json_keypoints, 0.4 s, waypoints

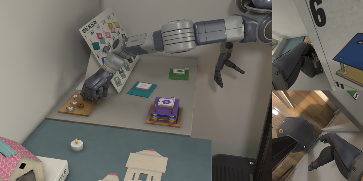R 103 -169 762, -65 4 -76, 76 7 -64, 96, tips 15 -12 123, 21 106 124, 4 106 125, -13 107 122, -28 104 102. L 651 248 806, 2 -4 -100, -79 -62 0, 12, tips 17 -28 107, 17 -66 108, 6 -44 74, -10 -40 66, -22 -39 60. Base. Camera 273 1249 1401, 19 -87 -46, -98 -21 0
{"right": {"points": [180.3, -174.1, 852.9, 58.4, -173.2, 798.8, 146.8, -164.7, 724.2], "thumb": [14.9, -12.0, 123.1], "index": [21.1, 105.7, 124.2], "middle": [3.9, 106.3, 125.3], "ring": [-12.5, 106.7, 121.6], "little": [-28.2, 104.4, 102.2]}, "left": {"points": [648.4, 252.0, 925.8, 638.6, 237.8, 805.9, 663.9, 257.5, 805.8], "thumb": [17.2, -27.8, 106.8], "index": [17.3, -66.1, 108.2], "middle": [6.1, -43.5, 74.4], "ring": [-9.8, -40.5, 66.1], "little": [-21.5, -39.4, 60.1]}, "base": [0.0, 0.0, 0.000]}

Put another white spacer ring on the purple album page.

{"right": {"points": [179.2, -174.0, 852.9, 57.7, -173.1, 798.0, 146.6, -164.9, 724.0]}, "left": {"points": [648.2, 252.0, 923.2, 640.1, 239.1, 803.3, 662.4, 256.6, 803.3], "thumb": [17.2, -32.8, 106.8], "index": [17.3, -62.0, 107.9], "middle": [6.0, -43.9, 73.1], "ring": [-9.6, -40.5, 64.8], "little": [-21.4, -39.4, 60.2]}, "base": [-0.5, 0.0, 0.000]}
